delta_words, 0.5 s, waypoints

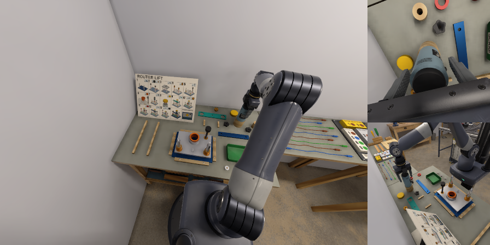R 391 566 536, 0 100 0, -15 0 -99, 80. Base. Head 9 52. Camera 707, 0 79 61, 100 0 0

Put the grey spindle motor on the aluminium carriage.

R right 0 tipaway 0 close 41 B500500500 E499500
